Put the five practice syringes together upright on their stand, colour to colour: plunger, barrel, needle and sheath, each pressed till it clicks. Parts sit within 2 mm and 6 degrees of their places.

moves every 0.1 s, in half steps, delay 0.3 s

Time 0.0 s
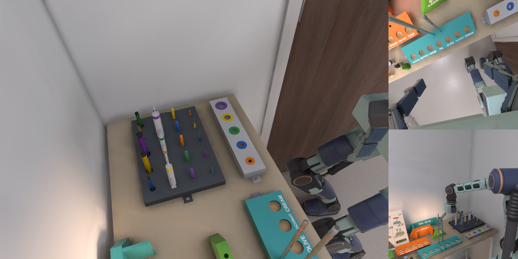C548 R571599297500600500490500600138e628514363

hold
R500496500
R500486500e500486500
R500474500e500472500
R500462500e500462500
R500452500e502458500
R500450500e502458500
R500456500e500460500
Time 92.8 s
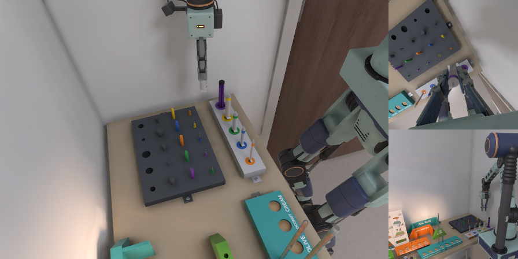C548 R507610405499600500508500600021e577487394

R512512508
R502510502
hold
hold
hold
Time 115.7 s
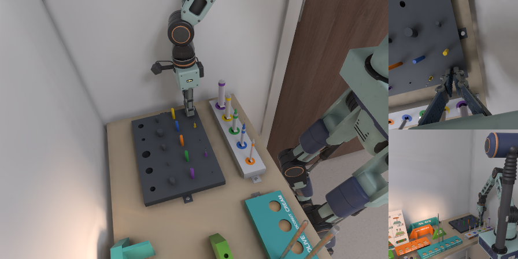C548 R488651403500600500473500596005e547515402

hold
R500482500
R502462498
R514446484
R529442467
R545442449
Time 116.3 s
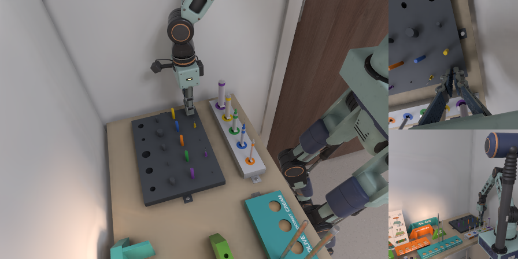C548 R488647402499600500473500596005e549513401

R555448437
R561454429
R563458427
R563464427
R565468425
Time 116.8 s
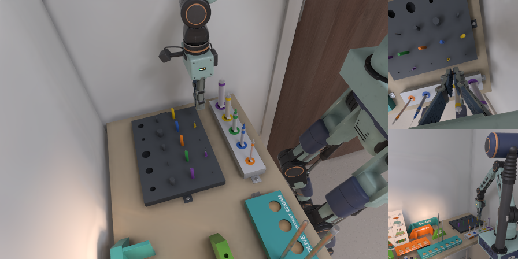C548 R502631386499600500473499596005e561497393

R567470425
R565474425
R565480425
R561488429
R553498439
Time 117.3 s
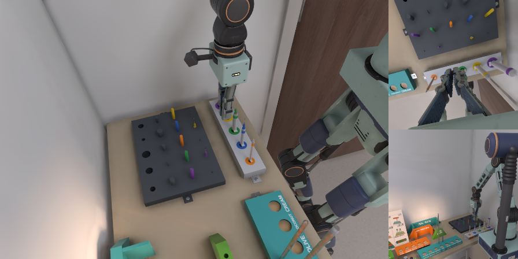C548 R518623367499600500473499596005e574486382

R541508451
R525514472
R510514488
R504510496
hold
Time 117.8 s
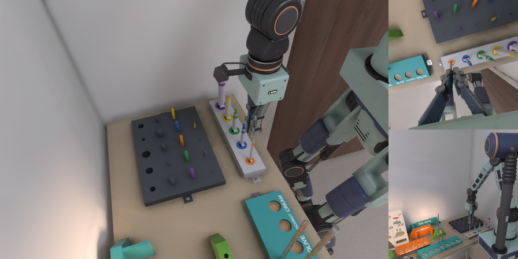C548 R531624352499600500472500596005e580484375

hold
hold
R498504500
R498506500
R500506500
R500504500
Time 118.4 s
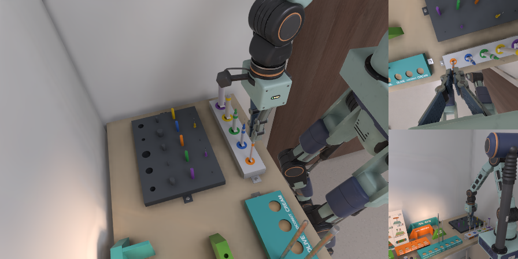C548 R531625352499600500473500596005e579484375

R500506500
R500506500
R500504502
hold
hold
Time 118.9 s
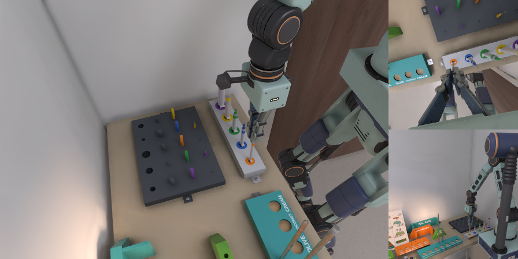C548 R531626352500600500473500596005e577485374

hold
R500506500
R500512500
R500514500
R502514500
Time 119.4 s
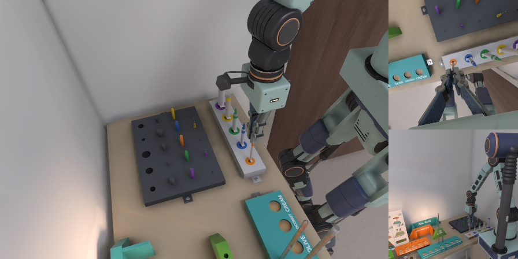C548 R531627352499600500472500596005e577485374

hold
hold
hold
R502508502
R500502500500500500510
R500502500
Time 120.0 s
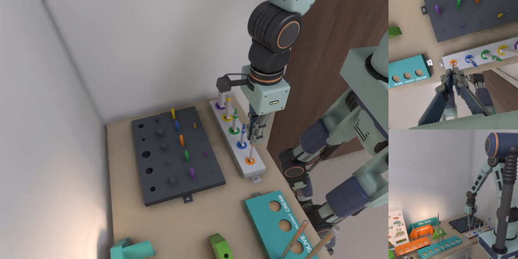C548 R531628352499600500472500596005e576485374

hold
hold
R500498500
hold
hold
hold
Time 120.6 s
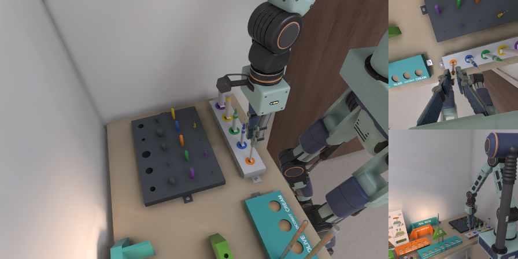C548 R531628352499600500472500596016e576485374

R500482500500500500512
R500464500
R498450502
R494446504
R478462520
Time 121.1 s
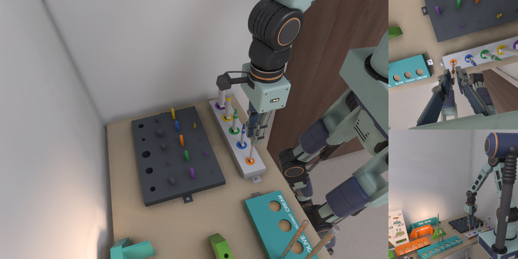C548 R531623352499600500472500596028e580484375

R459484539e488506522
R439506553
R431522561
R429532563
R429538565
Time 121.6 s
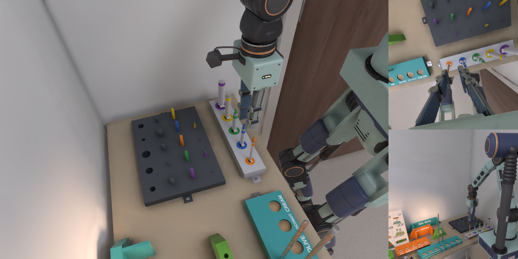C548 R523616360499600500472500596028e581483379

R431544565
R435546559
R437548557
R441548553
R453544543
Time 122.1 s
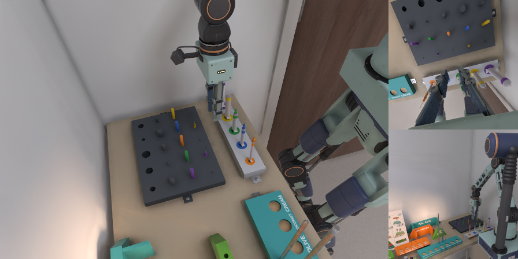C548 R504627377500600500472500596028e564494388

R465540531
R478530518
R490520508
hold
hold
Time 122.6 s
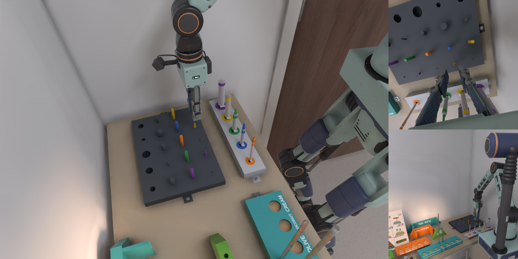C548 R492639388500600500472500596028e553505393

hold
R500500500
R500504500
R500518500
R500536500
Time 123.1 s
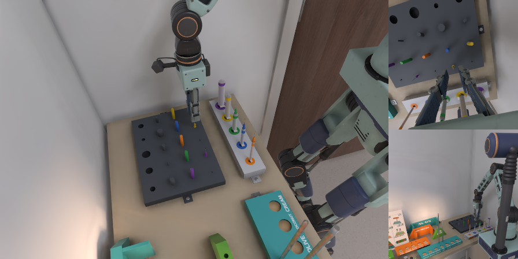C548 R492639388499600500472500596028e553505393

R500548500
R500548500500502500490
R500532498
R500516498
hold
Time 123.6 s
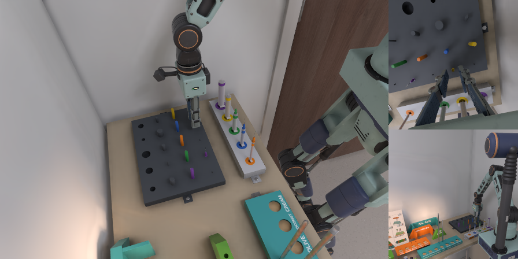C548 R492649388499600500473500596026e548511393

hold
hold
R500500502500500500482
hold
R500500500
hold
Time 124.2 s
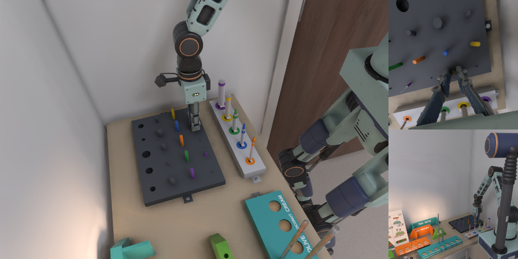C548 R492651388499600500473500596016e547512393

hold
hold
hold
hold
R500482500
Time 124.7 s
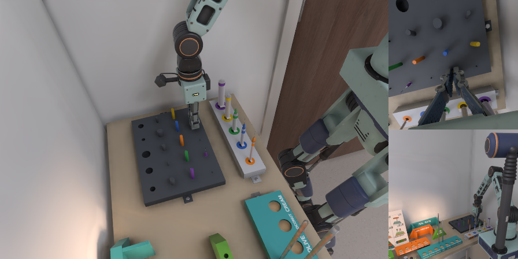C548 R492651388499600500473500596005e547512393

R504460502
R516436504
R530422507
R548416513
R562422519
R570434521
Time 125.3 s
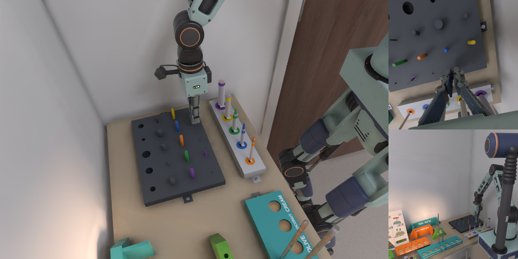C548 R494641389499600500473499596005e555503393

R572446521
R566464519
R554482517
R534500511
R516510504
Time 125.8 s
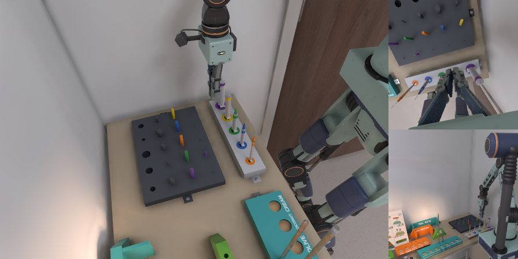C548 R512622394498600500473499596005e575488393

R506508502
hold
R500500500
hold
hold
